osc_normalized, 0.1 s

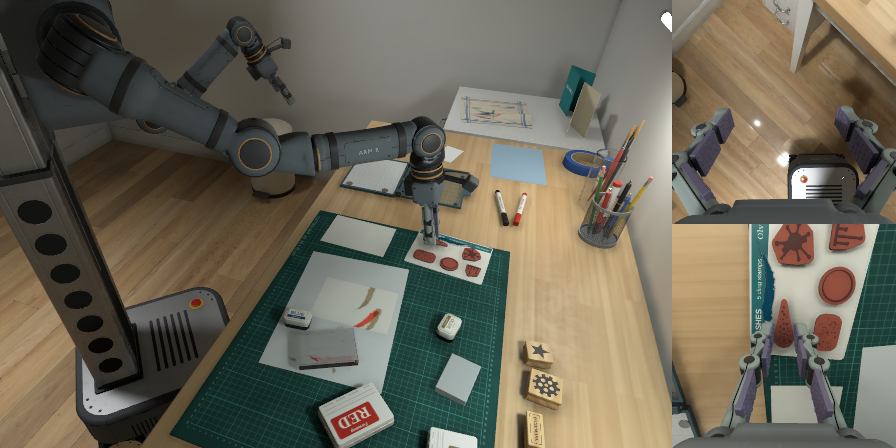R 651 -422 33, 14 -14 -98, -74 -67 -1, 23. L 549 217 130, 50 0 -87, 0 -100 0, 106. Camera 131 -1028 646, 34 72 -61, 91 -42 1

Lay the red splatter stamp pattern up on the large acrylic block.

[-0.004, 0.003, 0.035, 0.000, 0.000, 0.000, 0.61, 0.000, 0.000, 0.000, 0.000, 0.000, 0.000, -1.00]
